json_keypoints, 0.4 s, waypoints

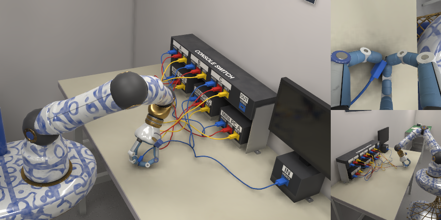R 345 -67 8, -46 -19 -87, -72 65 25, 8, tips 0 -16 132, 8 5 131, -8 7 131. Base. Camera -123 -1023 909, 43 73 -53, 88 -47 7
{"arm": {"points": [400.1, -44.9, 112.2, 354.6, -76.1, 4.7, 334.4, -58.0, 11.6], "thumb": [0.0, -16.2, 132.0], "index": [7.9, 5.4, 130.6], "middle": [-7.6, 6.7, 131.2]}, "base": [0.0, 0.0, 0.000]}

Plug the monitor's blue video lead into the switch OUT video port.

{"arm": {"points": [400.2, -44.9, 110.9, 351.7, -73.6, 4.5, 337.3, -60.6, 9.4], "thumb": [0.0, -11.2, 129.0], "index": [5.9, 2.5, 128.6], "middle": [-4.0, 1.2, 127.5]}, "base": [0.1, 0.0, 0.000]}
